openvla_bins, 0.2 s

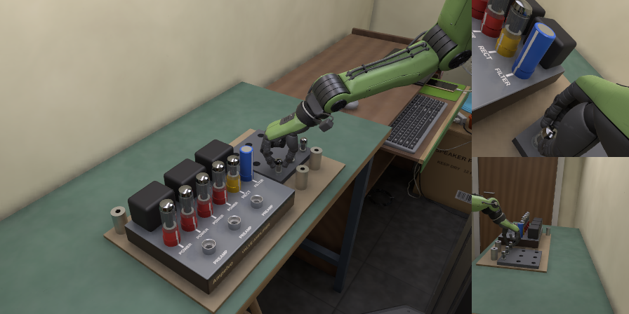R 109 13 1001, 2 82 58, -97 -12 19, 14, tips 15 32 124, 24 61 125, 7 61 125, -10 40 64. Base. Camera 653, -1 -81 -58

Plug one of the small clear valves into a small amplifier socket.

128 128 128 128 128 128 0 128 129 128 128 127 128 128 128 128 128 128 126 128 128 128
